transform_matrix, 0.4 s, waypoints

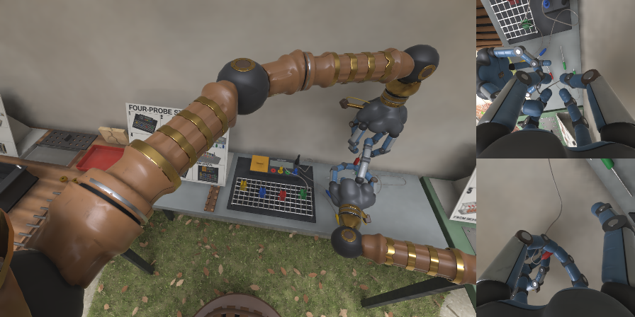R 631 -307 183, 98 -22 0, 22 98 -1, 0, tips 0 -7 162, 100 0 182, 0 8 162, -110 0 179. L 665 -314 243, 0 0 -100, 84 54 0, 30, tips 0 25 179, 24 0 179, 0 -25 179, -24 0 179. Base. Camera 112 8 769, 63 11 -77, 17 -99 0
right matrix: -0.005 0.220 0.975 0.631 -0.006 0.975 -0.220 -0.307 -1.000 -0.007 -0.003 0.183; gripper: 0.000; thumb: 0.000 -0.007 0.162; index: 0.100 0.000 0.182; middle: 0.000 0.008 0.162; ring: -0.110 0.000 0.179
left matrix: -0.542 0.840 0.003 0.665 0.840 0.542 0.000 -0.314 -0.001 0.003 -1.000 0.243; gripper: 0.030; thumb: 0.000 0.025 0.179; index: 0.024 0.000 0.179; middle: 0.000 -0.025 0.179; ring: -0.024 0.000 0.179
base: 0.000 0.000 0.000

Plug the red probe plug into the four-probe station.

right matrix: -0.014 0.217 0.976 0.650 0.000 0.976 -0.217 -0.312 -1.000 -0.003 -0.013 0.183; thumb: 0.000 -0.003 0.159; index: 0.101 0.000 0.182; middle: 0.000 0.001 0.157
left matrix: -0.547 0.837 0.004 0.645 0.837 0.547 -0.002 -0.311 -0.004 0.002 -1.000 0.231; thumb: 0.000 0.024 0.179; ring: -0.025 0.000 0.179
